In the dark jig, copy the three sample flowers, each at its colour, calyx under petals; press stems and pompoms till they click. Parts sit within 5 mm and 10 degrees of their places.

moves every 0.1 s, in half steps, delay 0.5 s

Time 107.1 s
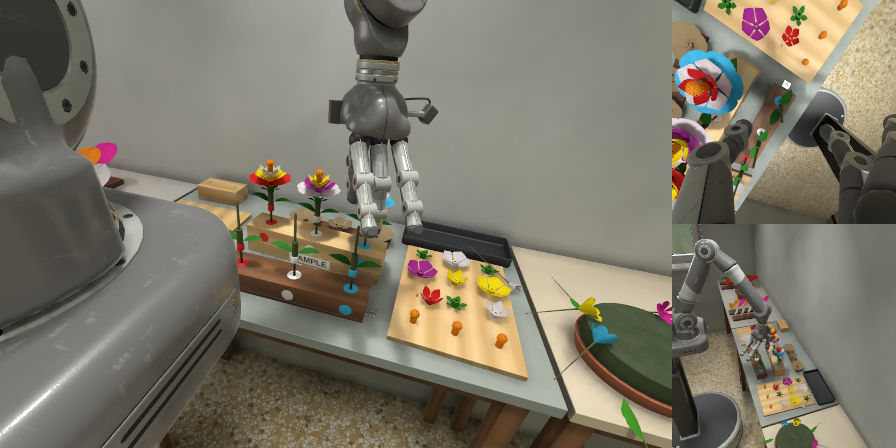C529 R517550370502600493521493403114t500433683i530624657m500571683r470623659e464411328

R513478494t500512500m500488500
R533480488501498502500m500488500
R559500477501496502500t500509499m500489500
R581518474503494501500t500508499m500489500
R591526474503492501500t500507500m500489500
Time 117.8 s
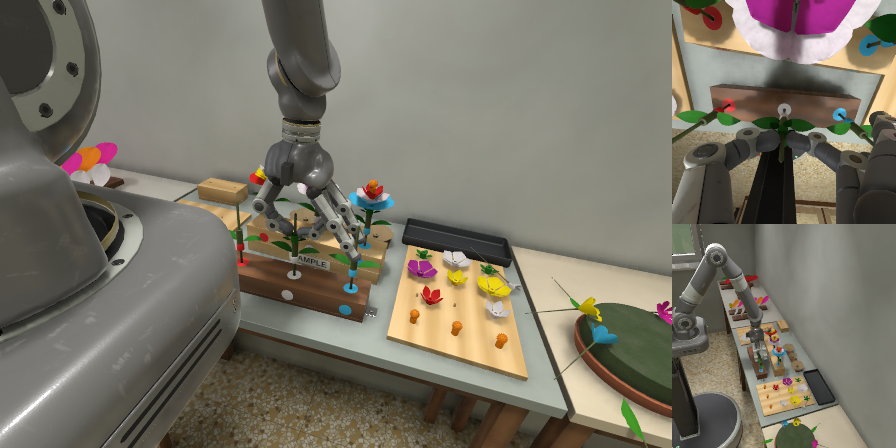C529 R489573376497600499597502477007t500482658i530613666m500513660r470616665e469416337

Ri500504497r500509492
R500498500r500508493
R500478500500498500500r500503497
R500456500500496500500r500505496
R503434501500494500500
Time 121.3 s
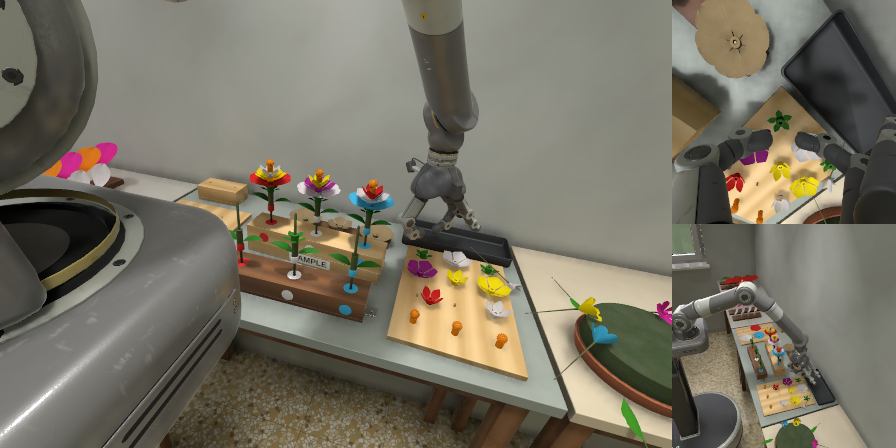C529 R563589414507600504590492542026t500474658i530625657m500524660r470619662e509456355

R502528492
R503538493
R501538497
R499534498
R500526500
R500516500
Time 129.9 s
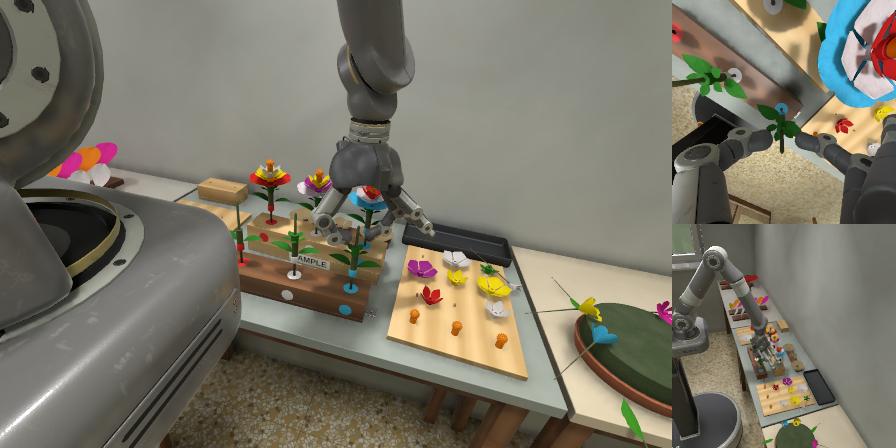C529 R517568370503600500594497535026t500474658i530624657m500524660r470624657e483415330

R587510535500454500500
R591530538502450499500
R587540535502448499500
R586544534503448498500
R587544535503446498500
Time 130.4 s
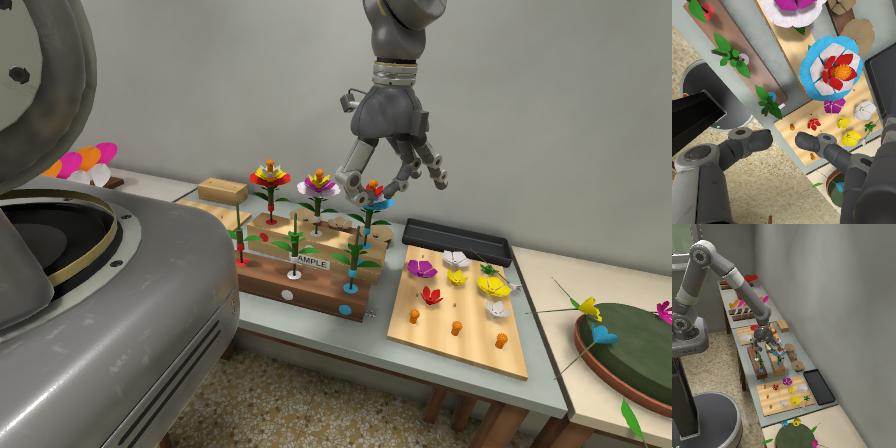C529 R525550373503600502577496564026t500474658i530624657m500524660r470624657e480409318

R587544535503446498500
R587544535504446499500e583566509
R587544535504446499500e581572505
R587544535503448498500e573576508
R585544537503450498500
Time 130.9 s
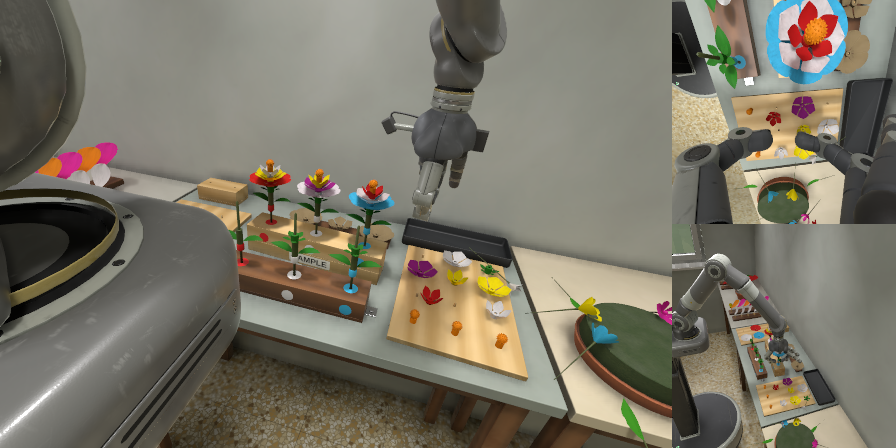C529 R550559383501600504537496593026t500474658i530624657m500524660r470624657e499420327

R585544537504452499500
R587546535503454501500
R583546533502458499500
R572548531503464498500
R551546521503472498500
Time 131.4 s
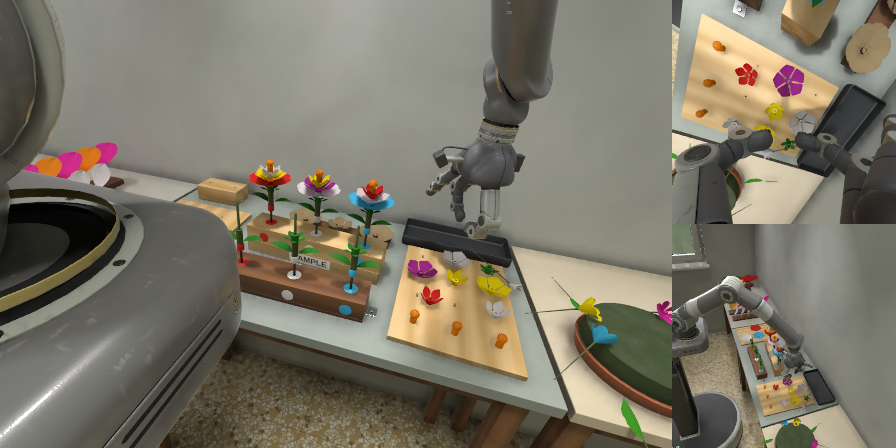C529 R574571393498600506486494599026t500474658i530624657m500524660r470624657e521440330

R526542509502482499500
R508530504502492499500
R501514504
R501504502
hold
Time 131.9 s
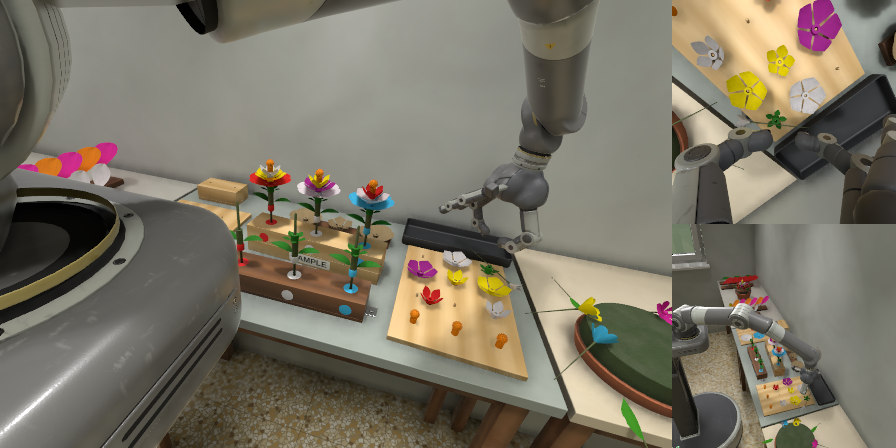C529 R596584402495600506448492585026t500474658i530624657m500524660r470624657e535469335

hold
R500500500500498500500
hold
hold
R499512496
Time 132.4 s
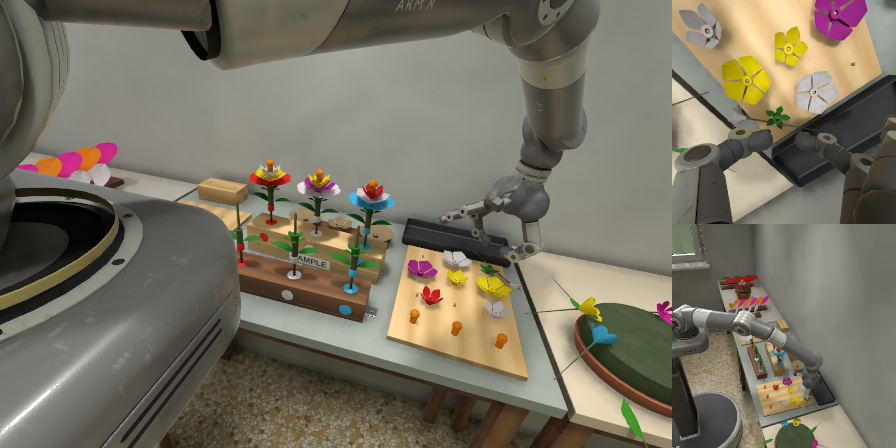C529 R598590403495600506443492582026t500474658i530624657m500524660r470624657e537478337

R500528490
R502538492
R502540496
R500534500
R500526500
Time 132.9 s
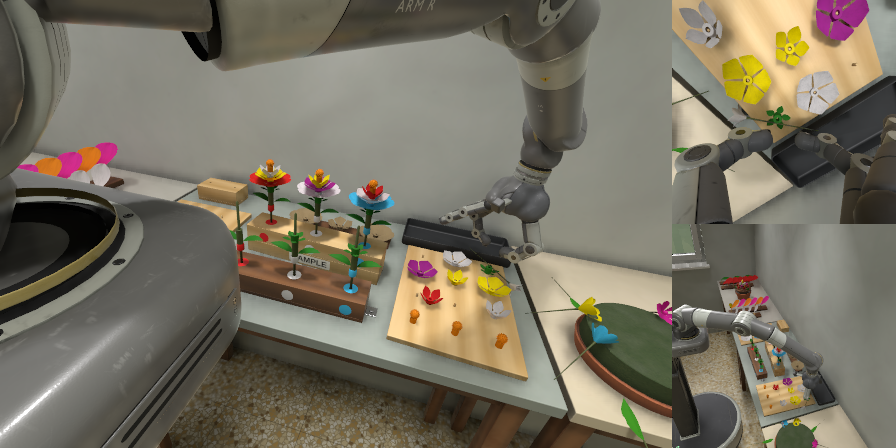C529 R598590403495600506443492582026t500474658i530624657m500524660r470624657e537479337

R500516500
hold
hold
R499500498
hold
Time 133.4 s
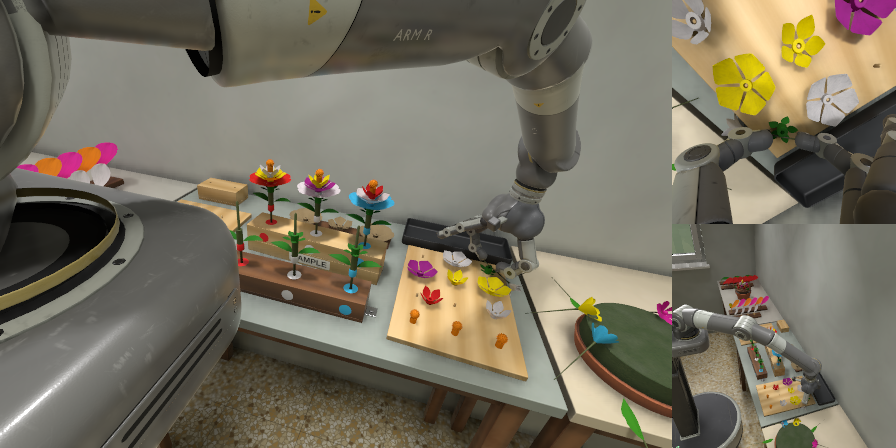C529 R598600402495600506443492582026t500474658i530624657m500524660r470624657e538485337

R500500500
hold
hold
hold
Rt500504500m500496500
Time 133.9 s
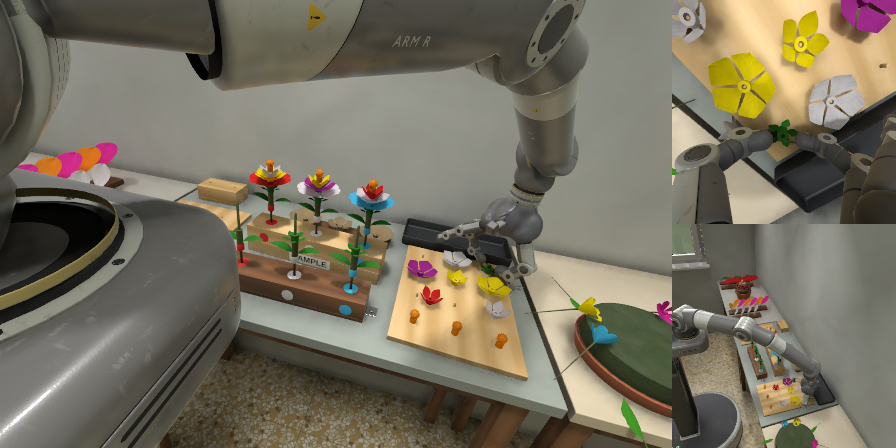C529 R598601401495600506443492582026t500474658i530624657m500524660r470624657e538486337

Rt500505500m500495500
Rm500495500
Rt500504500m500495500
Rt500503500m500495500
Rt500503500m500495500
Rt500504500m500495500
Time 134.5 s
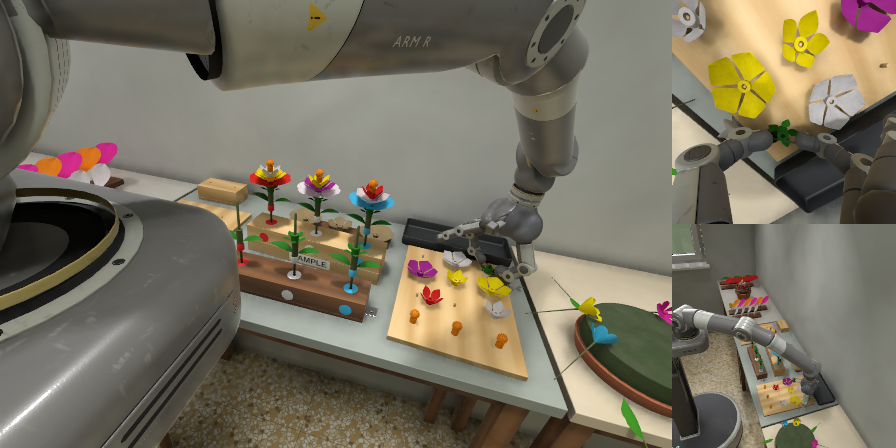C529 R598601402495600506443492582025t500475658i530624657m500523660r470624657e538486337

Rt500504500m500495500
Rt500504500m500495500
Rt500500499i500499501m500498499r500499502
Ri500495504m500498498r500497503
Ri500493506r500494505
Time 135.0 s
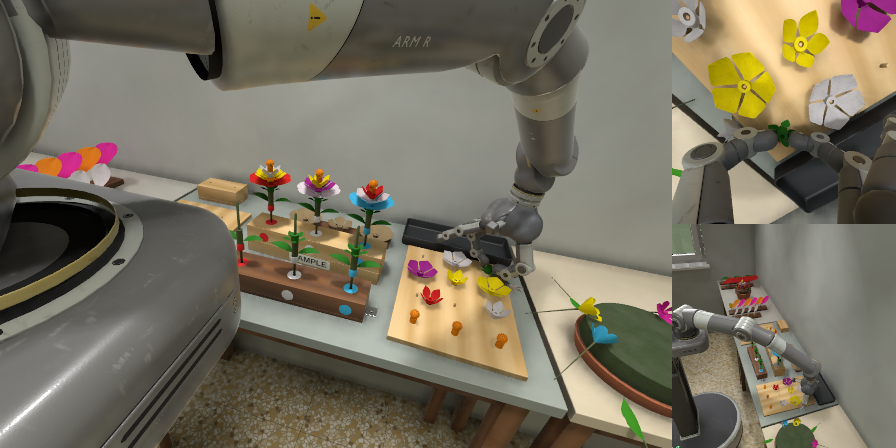C529 R598601402495600506443492582012t500480658i530624657m500515660r470624657e538486337

R500500500i500493506r500493506
R500490500i500494505r500493506
R498480501t500502499m500497499r500494504
R493472512r500497502
R487470523r500498501
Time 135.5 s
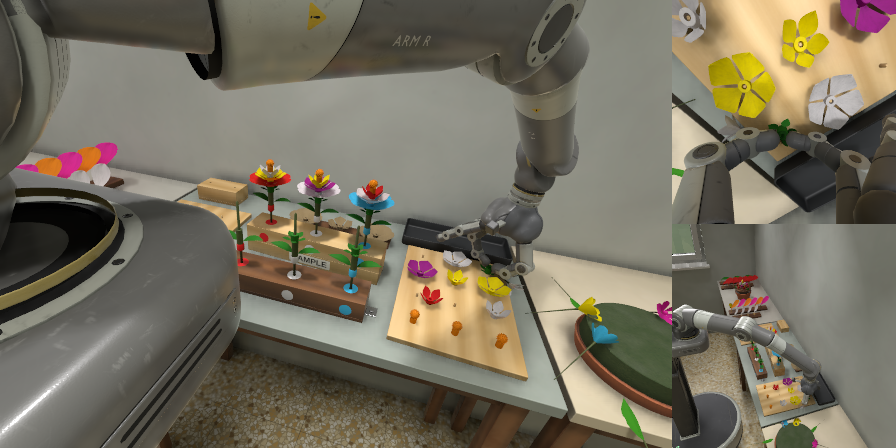C529 R598601402495600506443492582008t500482658i530623658m500513661r470624658e538486337

R482470531r500499501
R480472535
R480468535
R482464534
R485456527
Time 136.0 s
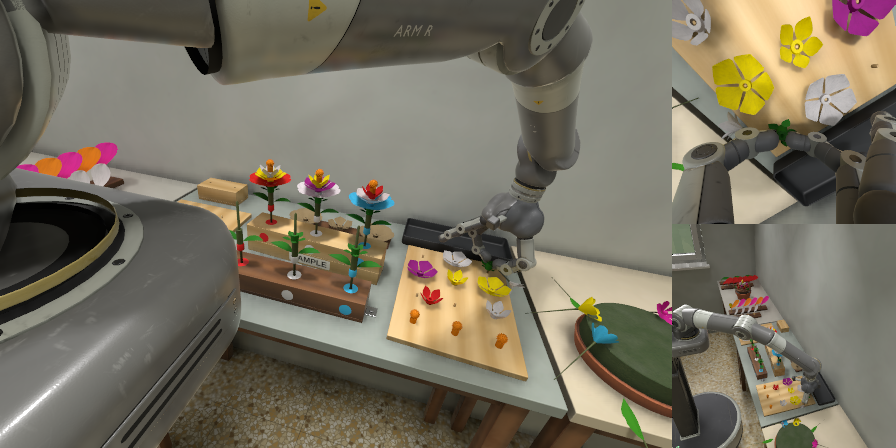C529 R598598402495600507443492582007t500482658i530615665m500512660r470614665e538483337

R489450519
R493442512
R496440505
R500446500
R499458498
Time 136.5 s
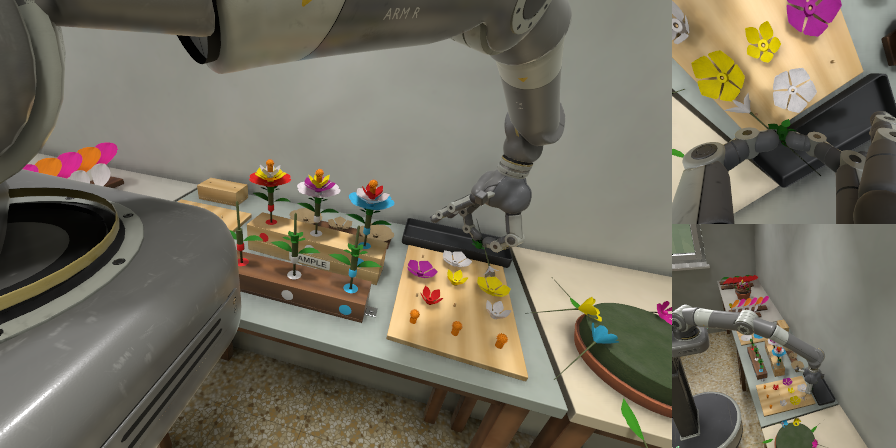C529 R593589412495600506443492582007t500482658i530615665m500512660r470613666e534480342

R500476500
R500490500
hold
hold
hold
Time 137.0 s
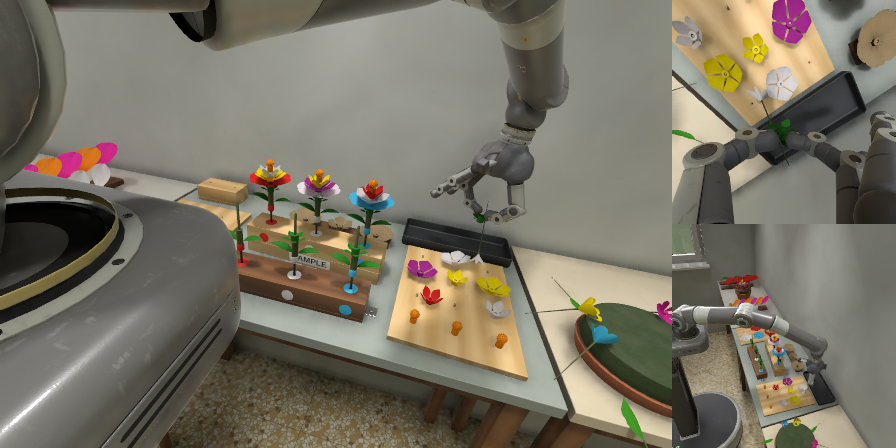C529 R591573415495600507443492582007t500482658i530615665m500512660r470613666e531471342

R507500493500496500500
R516500484500492500500
R523500477500488500500
R528500474500486500500
R531502471500484500500
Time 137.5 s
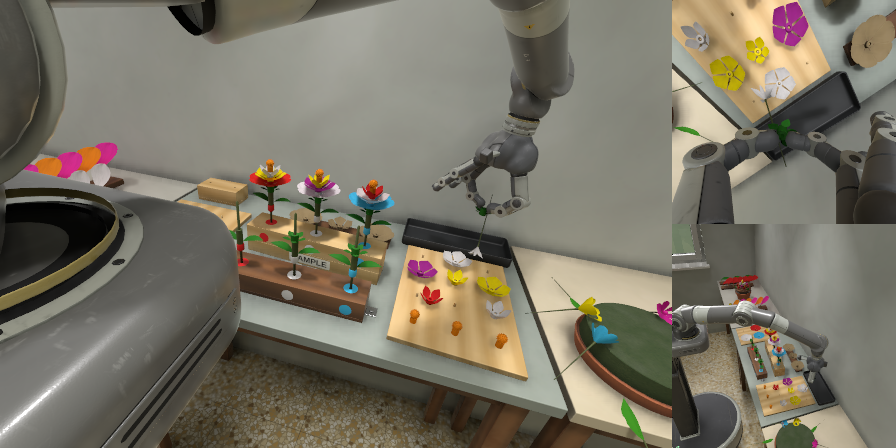C529 R591570415495600506443492582007t500482658i530615665m500512660r470613666e531469341

R530502473500482500500
R530502473500482500500
R531502471500482500500
R528506474500484500500
R523512477499488498500
